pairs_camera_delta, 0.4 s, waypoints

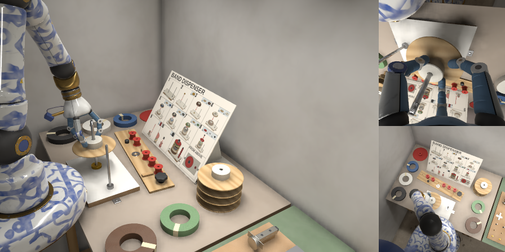R -351 44 1088, 18 91 37, -12 -35 93, 49, tips 0 -37 147, 19 11 143, -33 19 146. Base. Camera 676, 4 -89 -46

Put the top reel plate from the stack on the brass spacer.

position x=-1 y=+33 z=+18 rotation rx=+0.0 ry=+0.0 rz=-0.1 grip=-15 thumb thumb_x=+0 thumb_y=+10 thumb_z=-2 index index_x=-1 index_y=+0 index_z=+1 middle middle_x=+12 middle_y=-11 middle_z=-4 | base forward=+0 left=+0 turn_left=+0.0
